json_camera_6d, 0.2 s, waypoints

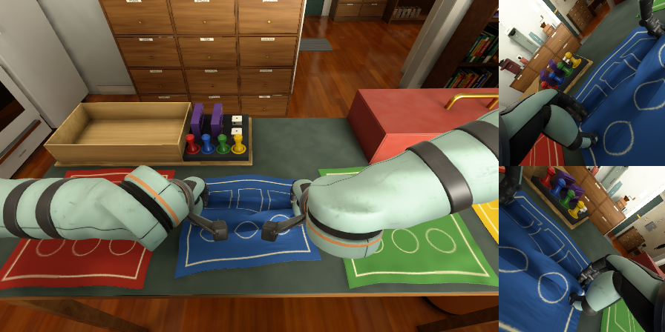R 92 93 440, 0 66 75, 4 -75 66, 22, tips 14 27 102, 17 57 104, 3 67 104. L -96 89 443, 0 66 75, -4 75 -66, 28, tips 12 -18 105, 18 -58 105, 3 -59 105. Base. Head 0 28. Camera 402, 0 -67 -75
{"right": {"position": [0.092, 0.093, 0.440], "rotation": [-0.999, -0.030, 0.023, 0.038, -0.752, 0.658], "gripper": 0.022, "thumb": [0.014, 0.027, 0.102], "index": [0.017, 0.057, 0.104], "middle": [0.003, 0.067, 0.104]}, "left": {"position": [-0.096, 0.089, 0.443], "rotation": [0.999, 0.026, -0.028, -0.038, 0.751, -0.659], "gripper": 0.028, "thumb": [0.012, -0.018, 0.105], "index": [0.018, -0.058, 0.105], "middle": [0.003, -0.059, 0.105]}, "base": [0.000, 0.000, 0.000], "head": [0.002, 0.488]}

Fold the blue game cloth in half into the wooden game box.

{"right": {"position": [0.093, 0.095, 0.441], "rotation": [-0.999, -0.029, 0.023, 0.037, -0.749, 0.661], "gripper": 0.021, "thumb": [0.013, 0.024, 0.103], "index": [0.017, 0.056, 0.104], "middle": [0.003, 0.059, 0.104]}, "left": {"position": [-0.096, 0.091, 0.446], "rotation": [0.999, 0.027, -0.027, -0.038, 0.753, -0.657], "gripper": 0.002, "thumb": [0.014, -0.039, 0.099], "index": [0.017, -0.047, 0.102], "middle": [0.003, -0.053, 0.103]}, "base": [0.000, 0.000, 0.000], "head": [0.002, 0.488]}
